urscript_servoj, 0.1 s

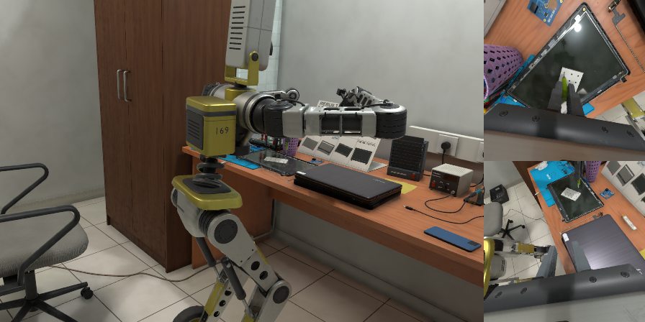R joints 98 54 -90 118 -60 54 -32, 379 -54 997, 0 71 -71, 100 0 0, 30. L joints 72 53 -66 86 -102 99 167, 492 329 870, -1 2 -100, -68 -73 -1, 10. Torso joints 342. Base. Camera -632 -1185 1320, 48 83 -29, 87 -49 4
servoj([1.7155, 0.9471, -1.5648, 2.0679, -1.0475, 0.9436, -0.5627]) # right
rq_move(186) # right
servoj([1.2544, 0.9278, -1.1581, 1.5023, -1.7871, 1.7303, 2.9115]) # left
rq_move(231) # left
set_torso([0.342])
set_base([0.000, 0.000, 0.0000])

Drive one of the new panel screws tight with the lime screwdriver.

servoj([1.7144, 0.9427, -1.5656, 2.0623, -1.0470, 0.9445, -0.5639]) # right
servoj([1.2383, 0.9203, -1.1643, 1.4898, -1.7968, 1.7096, 2.9066]) # left
rq_move(255) # left
